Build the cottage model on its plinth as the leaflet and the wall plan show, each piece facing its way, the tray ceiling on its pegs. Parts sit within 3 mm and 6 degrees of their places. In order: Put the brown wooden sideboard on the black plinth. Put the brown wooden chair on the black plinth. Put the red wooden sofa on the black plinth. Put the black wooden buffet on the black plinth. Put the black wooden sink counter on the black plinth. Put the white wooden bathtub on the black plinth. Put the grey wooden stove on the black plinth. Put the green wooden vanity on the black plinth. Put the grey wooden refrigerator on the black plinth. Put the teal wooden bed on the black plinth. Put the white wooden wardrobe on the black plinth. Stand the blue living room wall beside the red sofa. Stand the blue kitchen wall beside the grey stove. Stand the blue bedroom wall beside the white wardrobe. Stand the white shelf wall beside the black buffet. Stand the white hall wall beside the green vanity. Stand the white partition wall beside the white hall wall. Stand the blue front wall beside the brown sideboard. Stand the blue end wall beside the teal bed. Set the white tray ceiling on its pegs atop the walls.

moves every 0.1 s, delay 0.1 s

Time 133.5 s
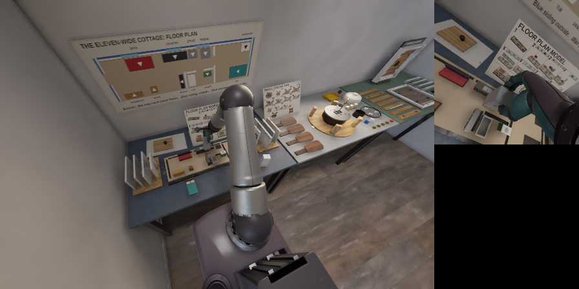C551 R488689417495599487464511593032t514522624i524569625m506569625r490542556l478542551e517568345

R549531544499499501500
R537541532
R523541519
R512534510
R505522504
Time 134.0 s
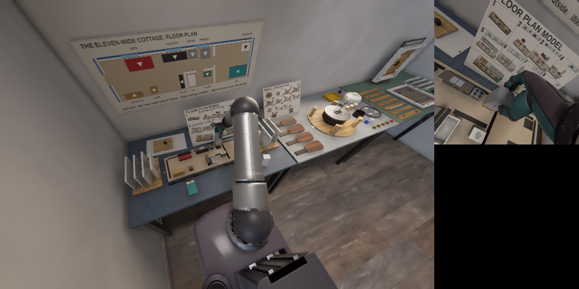C551 R503700431494599485463512592032t514522624i524569625m506569625r490542556l478542551e524583352

R502512500
hold
hold
hold
hold
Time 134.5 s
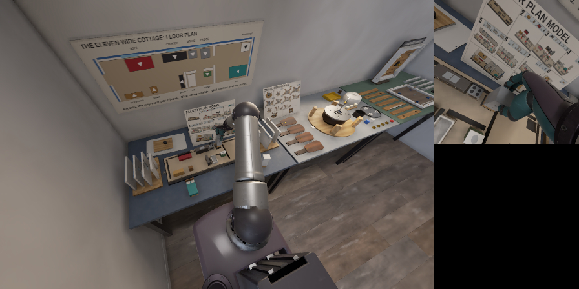C551 R505706432494599485463511592032t514522624i524569625m505569625r490542556l478542551e526588354

hold
hold
R499499499499500500500
hold
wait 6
R499503499
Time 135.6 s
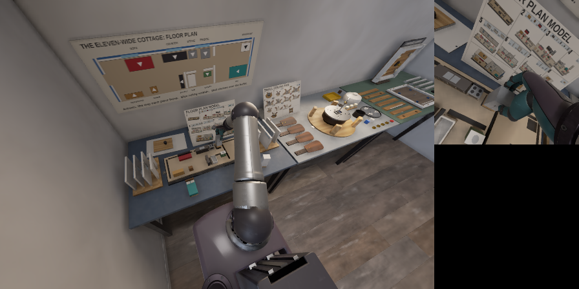C551 R504706432494599484463512592032t514522624i524569625m506569625r490542556l478542551e525589354

R499506499499500500500
R498509499
R499509499
R499509499
R500507499
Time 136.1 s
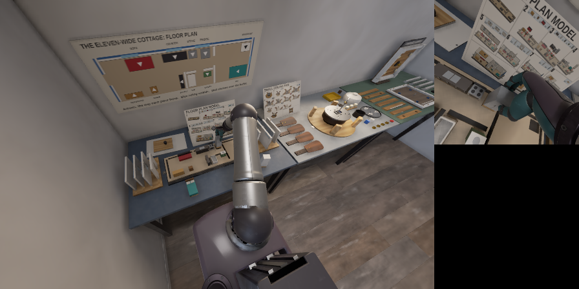C551 R504710432494598483463513592032t514522624i524569625m506569625r490542556l478542551e524591355

R501505501
R502503502
R501502500502501499500
R499503496506501498500
R497505489511501496500
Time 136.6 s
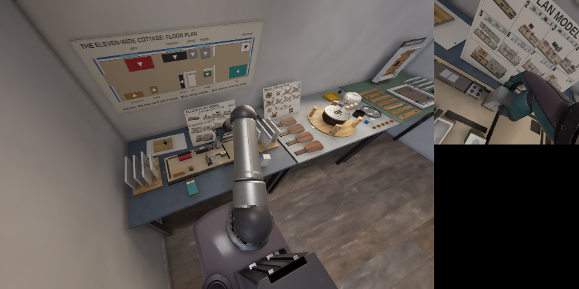C551 R504712432495599484464513592032t514522624i524569625m505569625r490542556l478542551e525593356

R495507485514501495500
R495506487512501496500
R497505492
R499502496503500499500
R499501498
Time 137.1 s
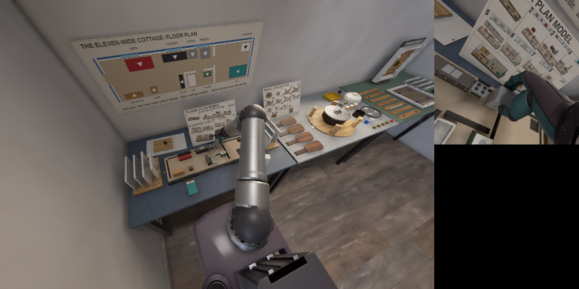C551 R503714429499600498465501594032t514522624i524569625m505569625r490542556l478542551e533592355

hold
hold
Rt502519496i498490498m500492498
Rt501500500i500499500m500499500
Rt500498500i500502500m500502500
Rt500496500i501504500m500504500
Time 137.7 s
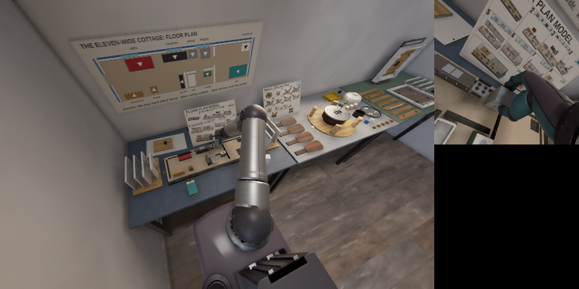C551 R503714429500600499465501594035t514520625i524569626m506570625r490542556l478542551e534592355

Rt500492500i500511500m500511500r500499502l500499501
Rt501482500i500519500m500519500r501497503l501497503
Rt501487500m500515500r500499506l500499504
Ri500508500r500499504l501499503
Rt500499500m501502500r500500503l500501504
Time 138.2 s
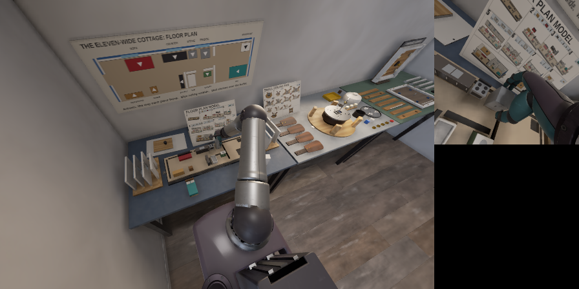C551 R503714429500600498465501594068t515505625i524588626m506587626r490540559l478539554e534592355

Rr500500502l501499504
Rr500500502l501499504
Rr500500502
R500495499r500500502l500500501
R500488499r500500502
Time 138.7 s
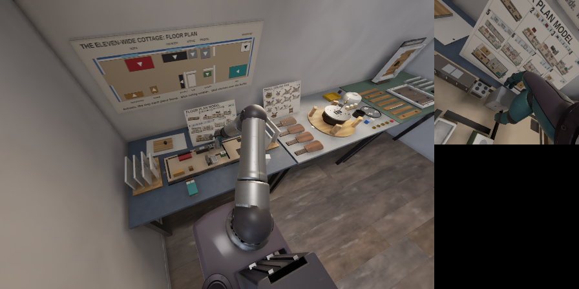C551 R503714429500600498465501594070t515504625i524589626m507589626r490540564l479539559e534592355

R500479497500499500500
R498469495500497500500
R494468486500492500500
R487474473500485500500
R479486457500477500500
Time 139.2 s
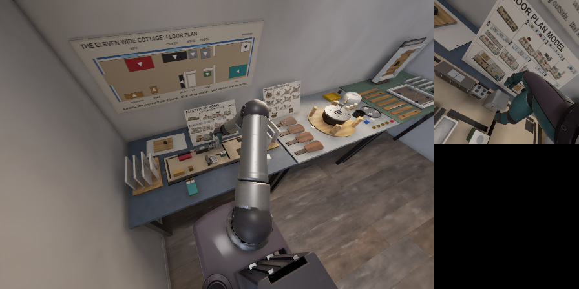C551 R501705427500600499461501592070t515504625i524589626m507589626r490540566l479539560e534585353

R471497443500470500500
R466504433500466500500
R463507429501463500500
R461508427501462501500
R461508426500461501500
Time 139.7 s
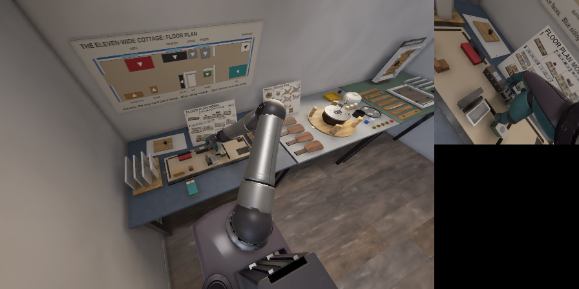C551 R489705404501600499427501568070t515504625i524589626m507589626r490540566l479539560e546582349

R461509426500462501500
R462509426500462501500
R462510426500462501500e489510507
R462509426500462501500e482508508
R462509426500462501500e475508510
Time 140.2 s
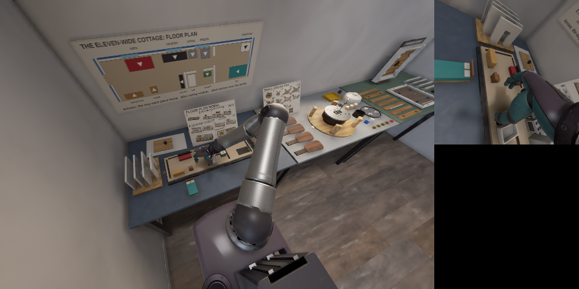C551 R474709376501600500403501523070t515504625i524589626m507589626r490540566l479539560e550587349

R463509427500463500500e469510511
R466508433500465500500e467508510
R471508441500469500500e466507509
R478507454499476500500
R485507468499484500500
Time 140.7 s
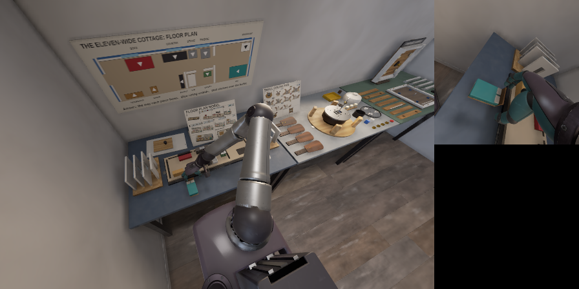C551 R460712350500600501403501475070t515504625i524589626m507589626r490540566l479539560e539589353

R491506481499490500500
R496503490
R499501496
hold
hold
hold
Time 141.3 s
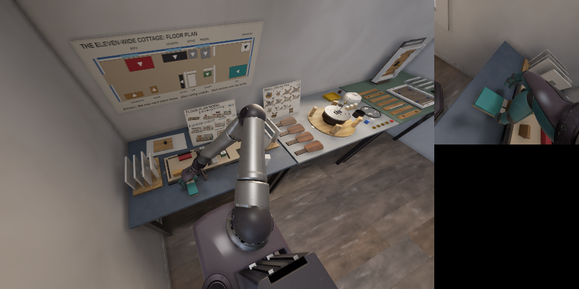C551 R457714344500600500407500464070t515504625i524589626m507589626r490540566l479539560e533591355

hold
hold
hold
R501500500
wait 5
R501505499
R501511499
R501519499
R501524499
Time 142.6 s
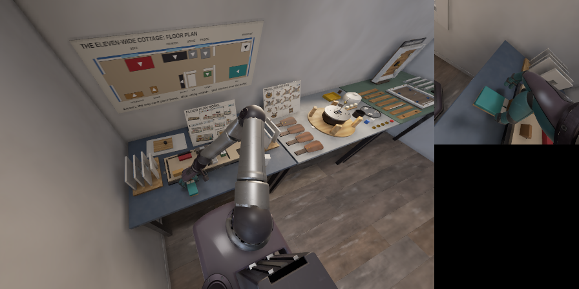C551 R457717344500600500407500464070t515504625i524589626m507589626r490540566l479539560e533593355

R501527499
R501528499501501501500
R501528499
R501526499
R500520499500500500500
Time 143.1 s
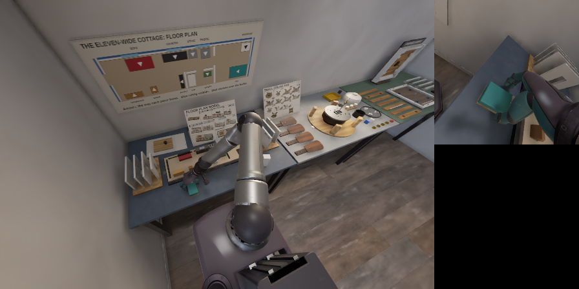C551 R457727344500600500406500465070t515504625i524589626m507589626r490540566l479539560e533603357

R500515500
hold
hold
R501501499
hold
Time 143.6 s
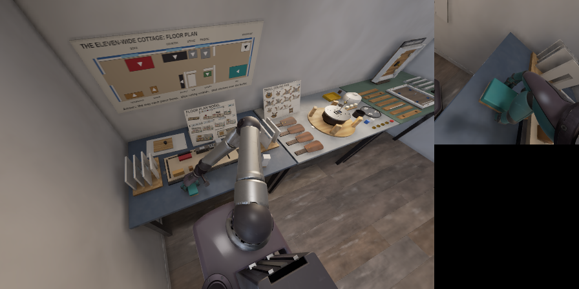C551 R457732344500600500407500465070t515504625i524589626m507589626r490540566l479539560e533609358

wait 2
Rt500504500i500497500m500495500
hold
Rm500495500
Rt500503500i500497500m500495500
Rt500503500m500495500
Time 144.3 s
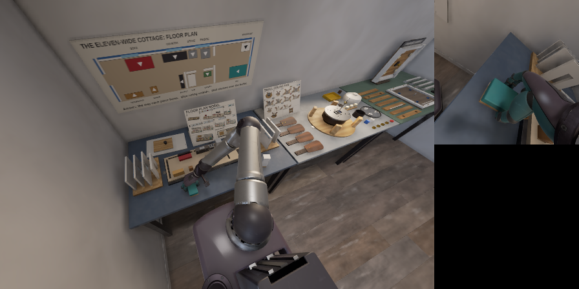C551 R457732344500600500406500465063t515507625i524586626m507584626r490540566l479539560e533609358

Rt500503500i500497500m500495500
Rt500504500i500496500m500499500
Rt500499500
Ri500496500
Ri500495500
hold
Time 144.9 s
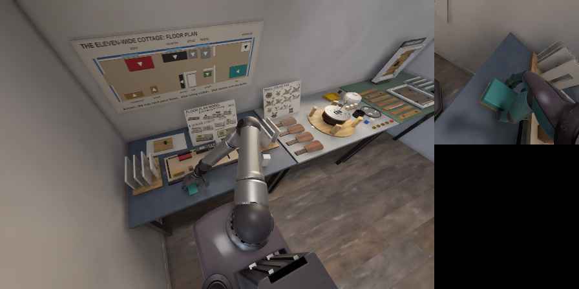C551 R457732344500600500406500465057t515508625i524580626m507581626r490540566l479539560e533609358

Rt500507500i499497499m500496499
Rt501522497i499491498m499490497r500501498l500501498
Rt503535493i498485497m499484496r500500497l501500497
R500496499t503536492i498483497m499484496r500500497l501501497
R500489499t503537491i498480496m500481495r500500497l501501498
R502476501500502500500i499479496r500500497l501500498
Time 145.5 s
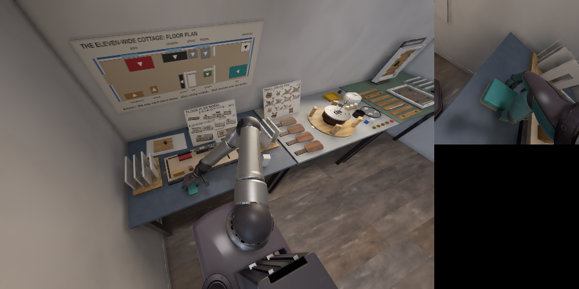C551 R457732344500600500406500465052t515512624i523579625m506579625r490540563l479539557e533609358

R506460504500505500500r500500497l500500498
R515448511500509501500r500500497l500500498
R526443519499514501500
R538448529499519501500i498480496r500501498l500501498
R549459538498524501500
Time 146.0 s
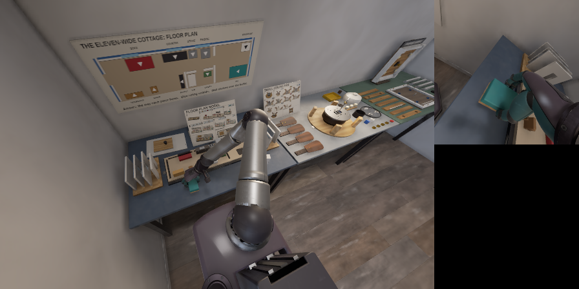C551 R461718346499600500404499472052t515511625i524578625m507578625r490540559l479540554e539595355

R557472544499527501500
R562483548498529501500r499501498l500501498e556487473
R565492550499529501500e552496474
R565499551499529502500e548503476
R565503551499530502500r500502499
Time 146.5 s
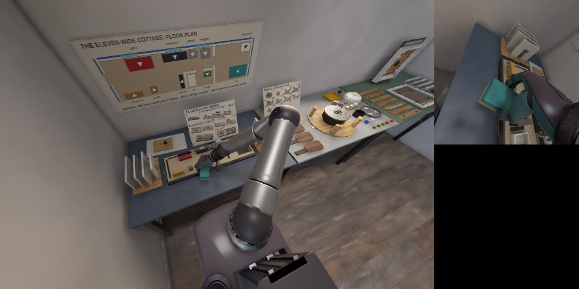C551 R482706363498600498400498508052t515511625i524578625m507578625r490542556l478542551e561586345

R565505551499530502500
R565506551500530502500
R565507550500530501500
R565507550500530501500
R565507550500530501500
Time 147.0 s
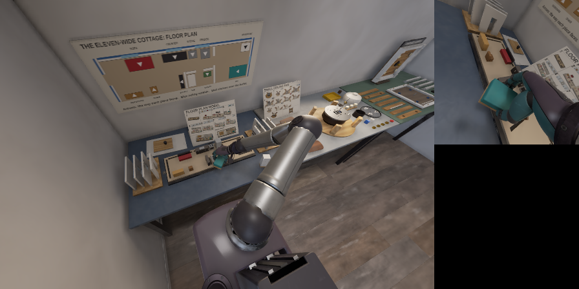C551 R507708384494600499412495547052t515511625i524578625m507578625r490543555l478542551e576590336

R565506551500530502500
R565506551501530502500
R564506550501529502500
R563506549501529501500
R557510544501526501500
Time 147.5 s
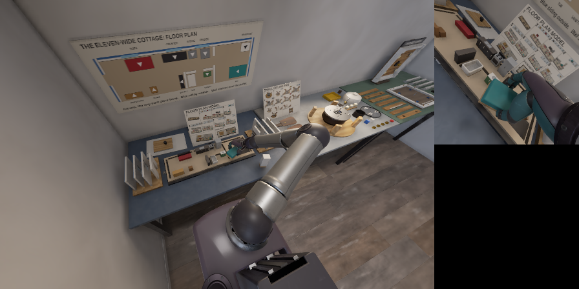C551 R535712406491600502441493580052t515511625i524578625m507578625r490543555l478542551e583597332

R547515536501523501500
R534519525501517501500
R520518515501511500500
R509514507
R503508502
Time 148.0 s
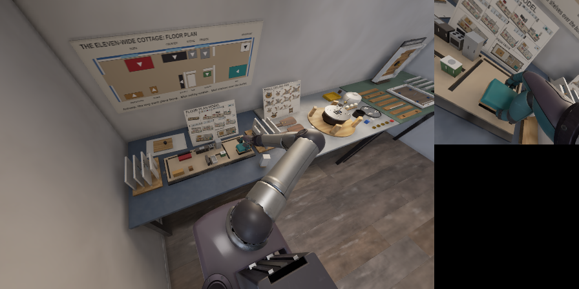C551 R550718418490599504463492592052t515511625i524578625m507578625r490543555l478542551e583604333

hold
hold
hold
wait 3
R498499498
hold
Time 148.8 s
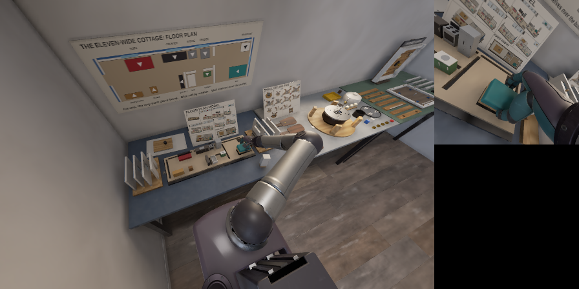C551 R551720419491599505464492593052t515511625i524578625m507578625r490543555l478542551e584606334

hold
hold
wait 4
R499505500501501499500
R499511501
R499513500501501499500
